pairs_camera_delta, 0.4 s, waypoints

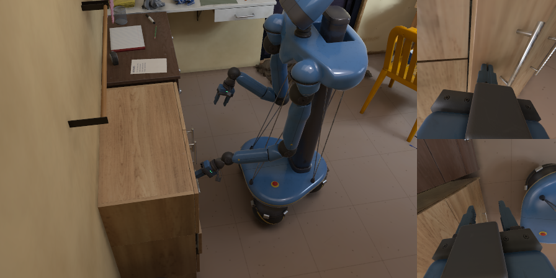R 72 -224 2396, -34 71 62, 92 13 36, 54. L -82 210 2158, -85 46 25, 50 55 67, 2. Base. Camera 2124, 1 -71 -71

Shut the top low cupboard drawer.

R: position x=+0 y=+0 z=+0 | L: position x=-13 y=-4 z=-6 rotation rx=-0.3 ry=-1.0 rz=+1.0 grip=+5 | base forward=+0 left=+0 turn_left=+0.0
